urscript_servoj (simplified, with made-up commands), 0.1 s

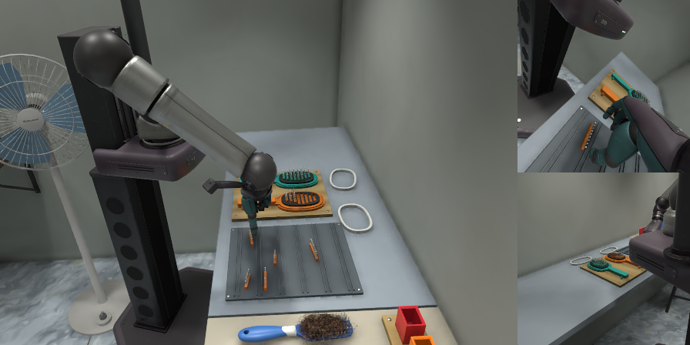R joints 73 58 51 107 -20 63 -125, 345 -131 59, 1 1 -100, -38 92 0, 39, tips 15 9 124, 15 83 125, 6 44 74, -10 40 66, -21 39 60. Torso joints 687. Base. Camera 604 -876 647, -26 83 -49, 96 27 -6
servoj([1.2764, 1.0118, 0.8874, 1.8743, -0.3536, 1.0984, -2.1901])
rq_move(151)
set_thumb([0.015, 0.009, 0.124])
set_index([0.015, 0.083, 0.125])
set_middle([0.006, 0.044, 0.074])
set_ring([-0.010, 0.040, 0.066])
set_little([-0.021, 0.039, 0.060])
set_torso([0.687])
set_base([0.000, 0.000, 0.0000])

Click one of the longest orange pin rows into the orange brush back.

servoj([1.2753, 1.0282, 0.8700, 1.8666, -0.3691, 1.0912, -2.1997])
rq_move(152)
set_thumb([0.015, 0.010, 0.124])
set_index([0.015, 0.084, 0.125])
set_ring([-0.010, 0.040, 0.065])
set_little([-0.021, 0.039, 0.059])
